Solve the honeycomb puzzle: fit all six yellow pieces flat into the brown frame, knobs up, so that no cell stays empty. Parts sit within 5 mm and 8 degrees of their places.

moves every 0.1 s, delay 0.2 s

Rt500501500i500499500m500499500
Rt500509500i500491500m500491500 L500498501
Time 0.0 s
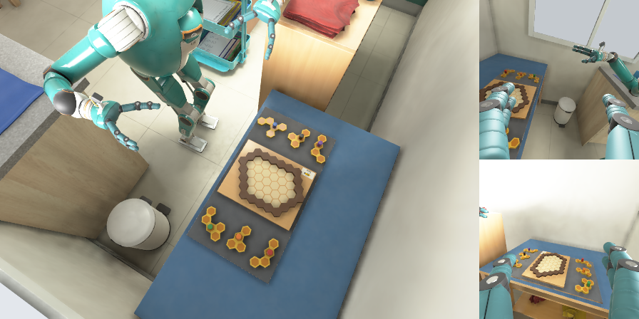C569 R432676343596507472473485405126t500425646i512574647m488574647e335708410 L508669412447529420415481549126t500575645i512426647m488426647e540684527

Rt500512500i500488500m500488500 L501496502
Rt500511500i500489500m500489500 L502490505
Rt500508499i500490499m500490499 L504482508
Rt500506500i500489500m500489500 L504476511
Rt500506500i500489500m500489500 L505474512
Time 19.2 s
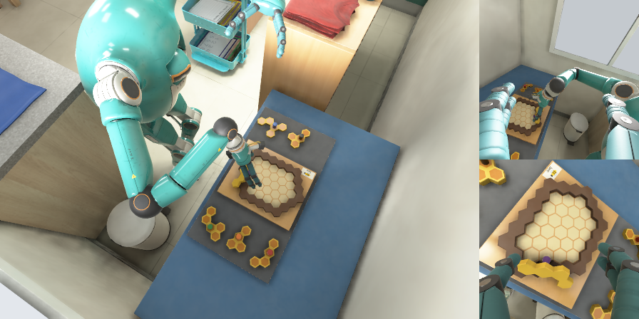C569 R512732328535591481509476403116t500433645i512565646m488566646e436692291 L512644388466528410406481529126t500575645i512426647m488426647e516671499

R500500503502504513500e520491506
R500500503502504513500e519487506
R500499502502505513500e518487506
R500499502502505512500e517487506
R500501502502504512500e516488506
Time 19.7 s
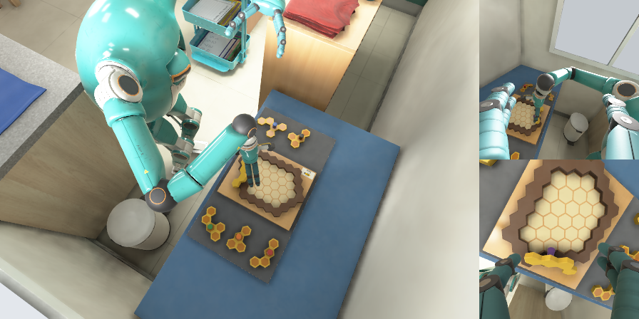C569 R511732330511598484507483402115t500433645i512565646m488566646e447689294 L512644388466528410406481529126t500575645i512426647m488426647e516671499

R500500502502504513500e516488507
R500500502502504513500e516489508
R500500503503504513500e516490508
R499501502502504513500e515491508
R500502502502504512500e514492509
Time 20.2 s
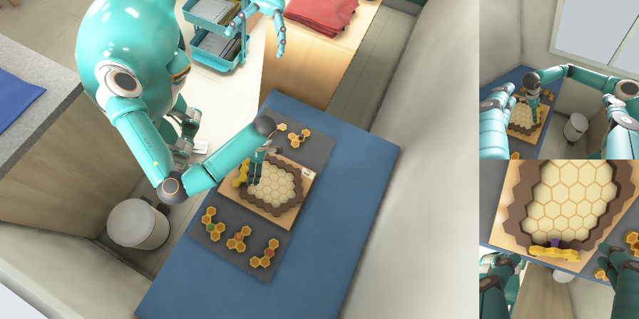C569 R510732331483598489501489401115t500433645i512565646m488566646e458681299 L512644388466528410406481529126t500575645i512426647m488426647e516671499

R500502502502504511500e513492509
R500504501501504510500e512493509
R500507501501503509500e510495508
R500507501501502506500e508496506
R500508501501501504500e505498504
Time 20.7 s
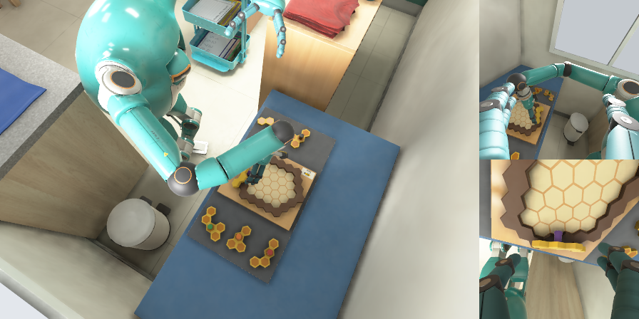C569 R510733332463593494496492400115t500433645i512565646m488566646e464678303 L512644388466528410406481529126t500575645i512426647m488426647e516671499

R500507501e503499502
R500507500e501498501
R500507500500501500500e500498500
R500505500e501496501
R500505500500500500500e501496500
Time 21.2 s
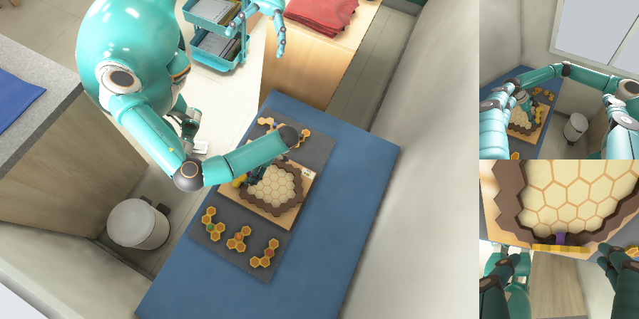C569 R509737333457590496495493400115t500433645i512565646m488566646e467676305 L512644388466528410406481529126t500575645i512426647m488426647e516671499

Re501496500
R499502500
hold
hold
R498504499
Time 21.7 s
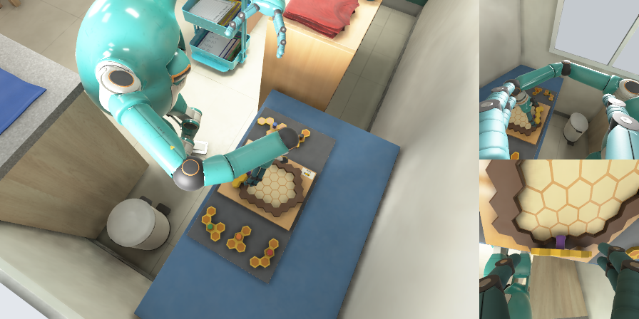C569 R509739333457590497494493400115t500433645i512565646m488566646e467675305 L512644388466528410406481530126t500575645i512426647m488426647e516671499

R497508498
R495510498
R494511499499501501500
R495510499
R497508500500500500500t500504500i500495500m500495500
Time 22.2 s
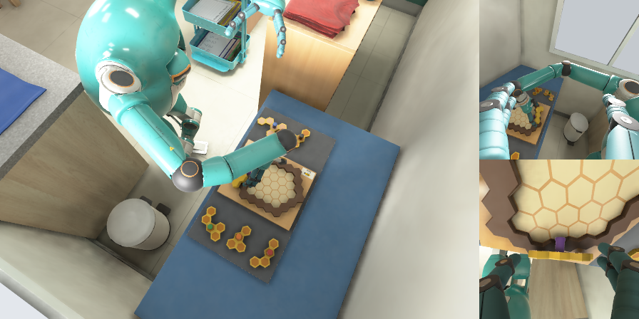C569 R508741332457590497494493400115t500433645i512565646m488566646e466676304 L512644388466528410406481529126t500575645i512426647m488426647e516671499

R498505500t500511500i500489500m500489500
Rt500504501i500497501m500497501
R499501500t500500501i500498500m500497500
Rt500499500i500496500m500496500
Rt500502500i500496500m500496500
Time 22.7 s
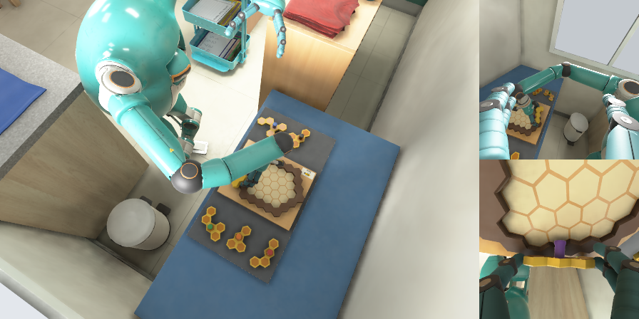C569 R506745332456590496493493400101t500440646i512558647m488559647e466678304 L512644388466528410406481529126t500575645i512426647m488426647e516671499

Rt500504499i500497500m500497500
Rt500504500m500498500
Rt500501500
Rt500506501i500495501m500494501
Rt500512501i500491501m500490501
